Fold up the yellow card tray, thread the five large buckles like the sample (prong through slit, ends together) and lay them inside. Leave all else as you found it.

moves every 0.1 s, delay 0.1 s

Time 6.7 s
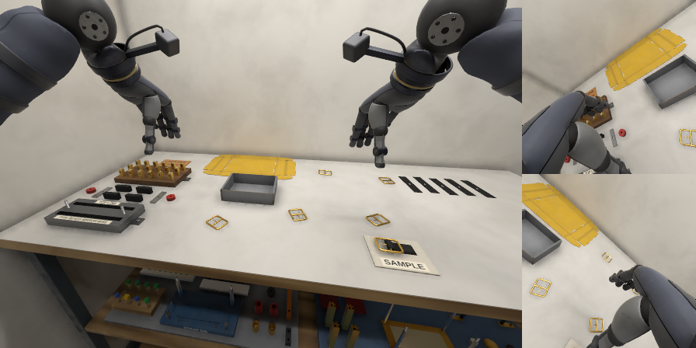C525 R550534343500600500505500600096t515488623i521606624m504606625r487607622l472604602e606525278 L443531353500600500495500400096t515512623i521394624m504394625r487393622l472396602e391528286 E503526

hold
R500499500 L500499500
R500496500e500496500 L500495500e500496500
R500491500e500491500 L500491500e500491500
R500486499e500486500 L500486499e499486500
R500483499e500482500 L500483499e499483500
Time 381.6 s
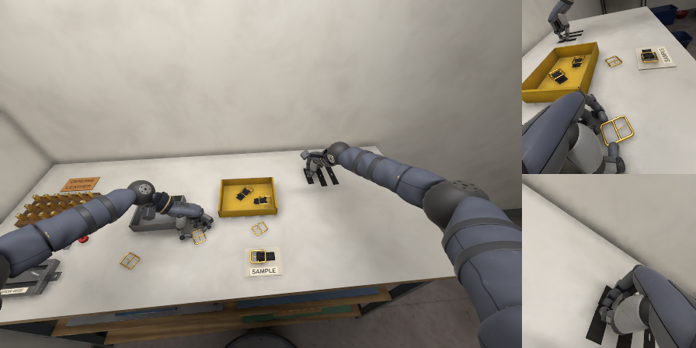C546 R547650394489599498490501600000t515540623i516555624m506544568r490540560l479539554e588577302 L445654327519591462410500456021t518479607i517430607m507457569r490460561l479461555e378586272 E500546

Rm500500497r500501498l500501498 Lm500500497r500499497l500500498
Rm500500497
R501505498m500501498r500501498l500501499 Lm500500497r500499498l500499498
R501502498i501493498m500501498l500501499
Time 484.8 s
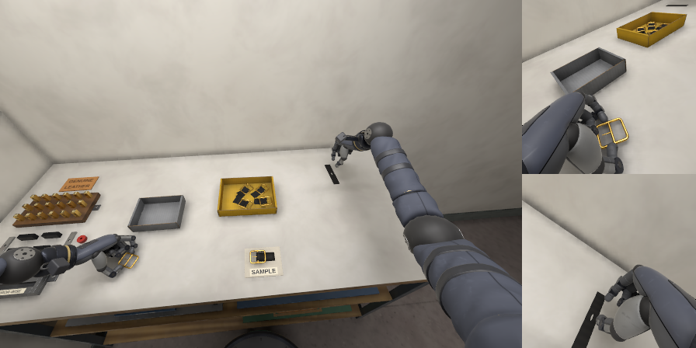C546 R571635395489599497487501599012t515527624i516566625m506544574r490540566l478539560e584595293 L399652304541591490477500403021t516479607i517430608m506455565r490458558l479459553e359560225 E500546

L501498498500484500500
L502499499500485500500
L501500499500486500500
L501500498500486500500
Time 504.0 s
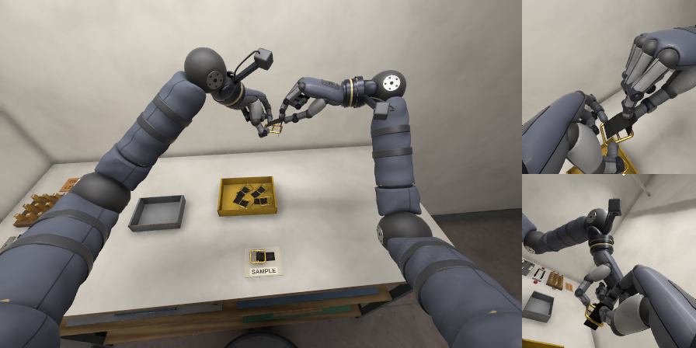C546 R512565358435576505426435517000t516540622i516555623m507545563r490543556l478541551e572597297 L502574360543589487478496403021t518478607i517429608m507456567r490458559l478460554e420577306 E500546

R497504500499500491500
R497503500499500492500
R498502500499500495500
hold
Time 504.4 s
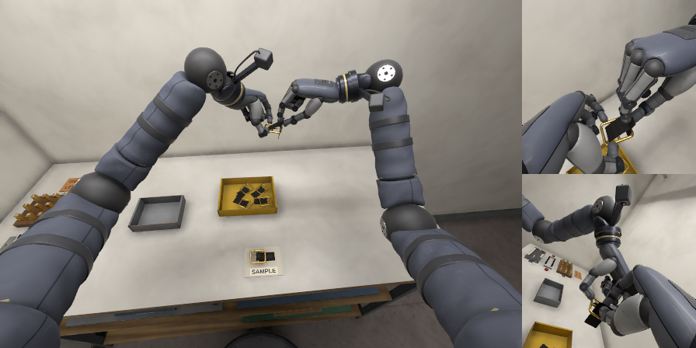C546 R512566358445583503418445517000t516540622i516555623m507545563r490543556l478541551e573593300 L502574360543589487478496403021t518478607i517429608m507456567r490458559l478460554e420577306 E500546

R500500500
hold
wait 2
R498502500500499497500
R496503500499499494500
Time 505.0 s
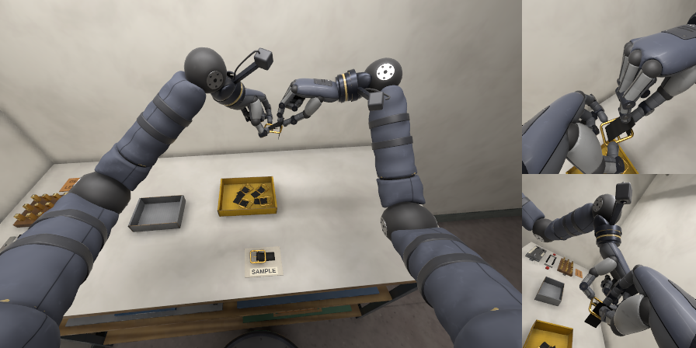C546 R512567358446584503418446518000t516540622i516555623m507545563r490543556l478541551e573592300 L502574360543589487478496403021t518478607i517429608m507456567r490458559l478460554e420577306 E500546

R495503500499500492500
R496502500499500492500
R498502500
R499500500500500498500
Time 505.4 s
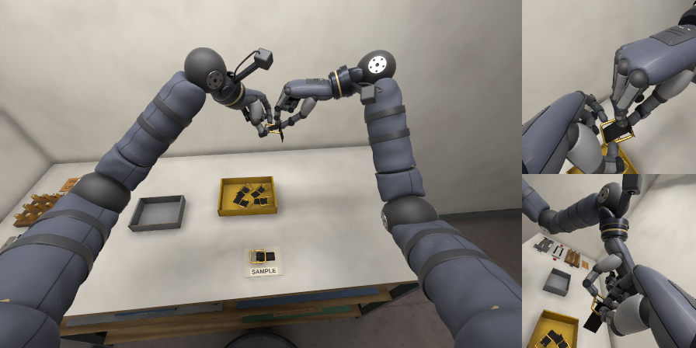C546 R510568358455589501412456518000t516540622i516555623m507545563r490543556l478541551e573589302 L503575360543589487478496403021t518478607i517429608m507456567r490458559l478460554e420577306 E500546

hold
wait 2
Rt500502500i500498500m500500501r500500501l500500501
Rt499496501i499504501m500499505r500499504l501499503
Rt499490502i499509502m499499509r500498508l501498507
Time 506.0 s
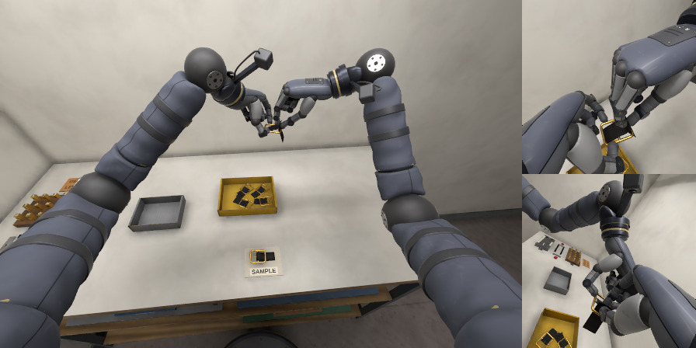C546 R510568359456590501412456518000t516540623i516555624m507545564r490543556l478541551e573588302 L503574360543589487478496403021t518478607i517429608m507456567r490458559l478460554e420577306 E500546

Rt499489502i499510502m499499506r500499505l500499505
Ri499506501l500499502
Rm500500502r500500502l500500502
hold
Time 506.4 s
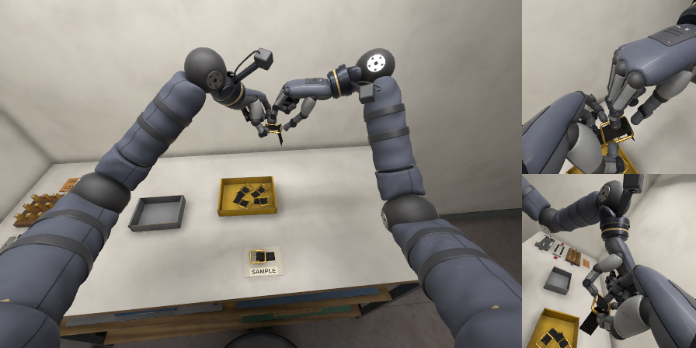C546 R510568359456590501412456518010t515529625i515565626m506544571r490541562l478539557e573588302 L502575360543589487478496403021t518478607i517429608m507456567r490458559l478460554e420577306 E500546

Rm500500502
R500499500m500500502r500500502l501500501
R500498500
R500498500r500499501
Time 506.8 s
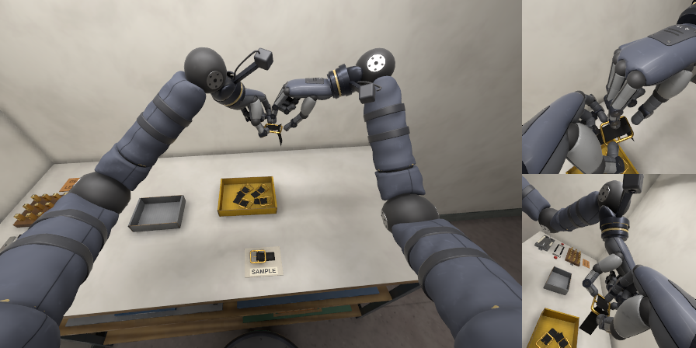C546 R510568359456590501412456518011t515528625i515565626m506543573r490541565l479539559e573588302 L502574360543589487478496403021t518478607i517429608m507456567r490458559l478460554e420577306 E500546

R501497499
R503494499
R505491499
R510491495507502498500
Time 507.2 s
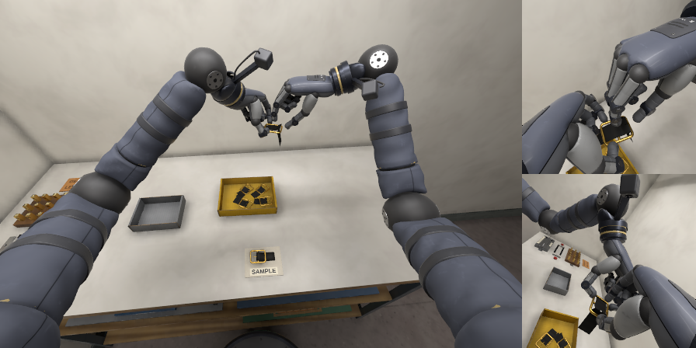C546 R511566358456590501412456518011t515528625i515565626m506543574r490540566l479539559e573587303 L503575360543589487478496403021t518478607i517429608m507456567r490458559l478460554e420577306 E500546

R516493490518504494500
R517497486525506491500
R512502485526506491500
R507507486526506491500
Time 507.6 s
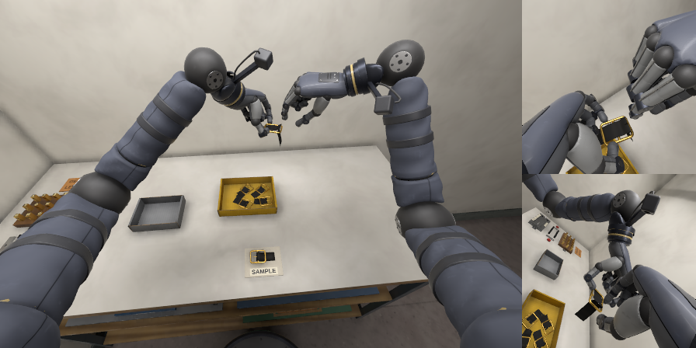C546 R517564355466589529409461512011t515528625i515565626m506543574r490540566l479539559e579590300 L502574360543589487478496403021t518478607i517429608m507456567r490458559l478460554e420577306 E500546

R503510488526506491500
R500511488526506491500
R499512488526506492500
R499513489526507492500e507526473
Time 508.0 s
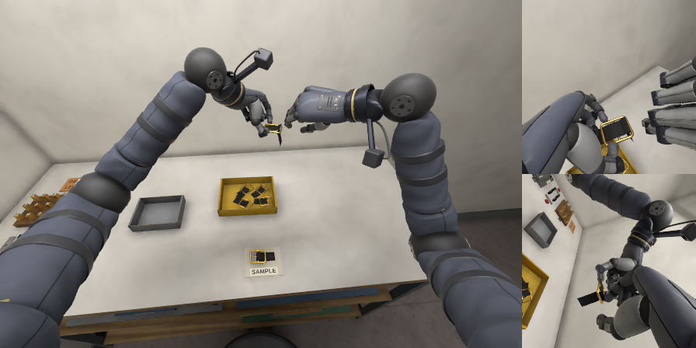C546 R519568351481574564405470507011t515528625i515565626m506543574r490540566l479539559e587598290 L503575360543589487478496403021t518478607i517429608m507456567r490458559l478460554e420577306 E500546

R498515490526507491500e503527471
R496515492526506491500
R495515493526506491500
R495515493526507491500
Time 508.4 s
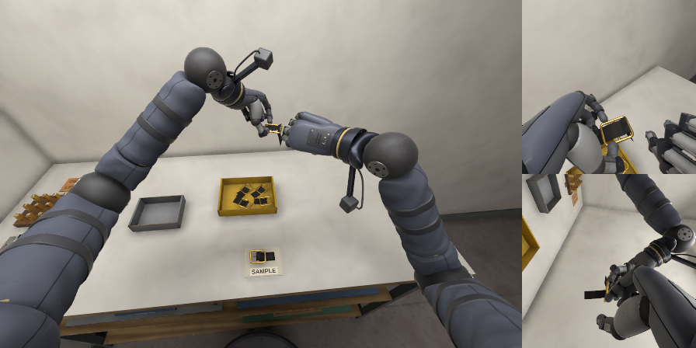C546 R519573348497545589402480507011t515528625i515565626m506543574r490540566l479539559e589610278 L502574360543589487478496403021t518478607i517429608m507456567r490458559l478460554e420577307 E500546

R494515494526507491500
R493515496527507491500
R492515498527507491500e482527456
R491514500526507491500e476525457
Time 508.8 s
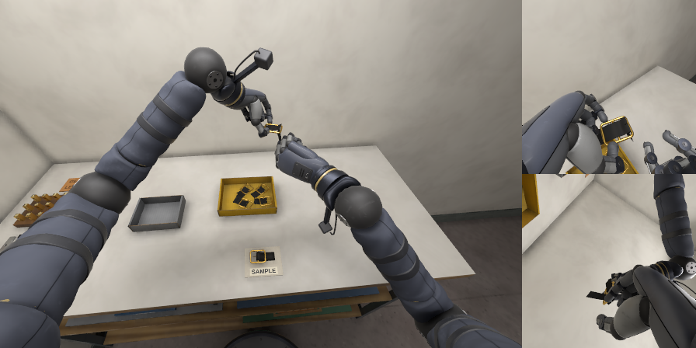C546 R516578346510506599401490511011t515528625i515565626m506543574r490540566l479539559e586621261 L502574360543589487478496403021t518478607i517429608m507456567r490458559l478460554e420577307 E500546

R490513501527506491500e471522460
R489511504527506491500e464519464
R487509508527507491500e454516471
R486505511523506492500
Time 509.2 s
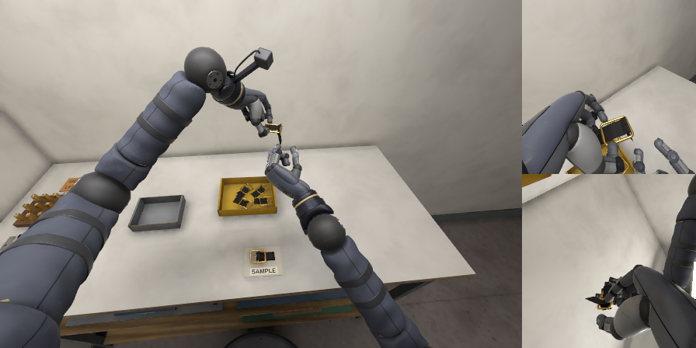C546 R512581347518466592402497518011t515528625i515565626m506543574r490540566l479539559e574631244 L502574360543589487478496403021t518478607i517429608m507456567r490458559l478460554e420577307 E500546

R488502512517504494500
R493500509510502497500
hold
R500499500
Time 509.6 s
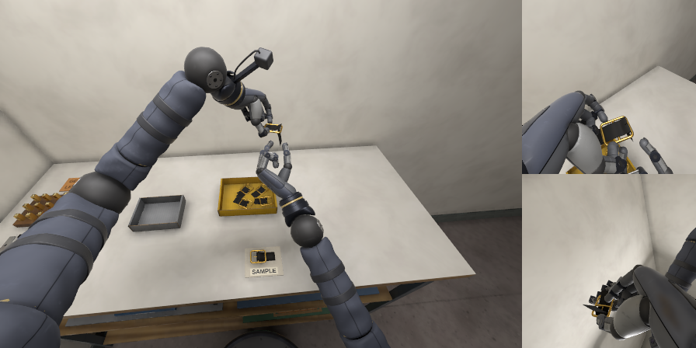C546 R508582351519446582403500523011t515528625i515565626m506543574r490540566l479539559e558634239 L503574360543589487478496403021t518478607i517429608m507456567r490458559l478460554e420577306 E500546

hold
hold
hold
R502494507499501499500 Lt499497499i501506499m500500501
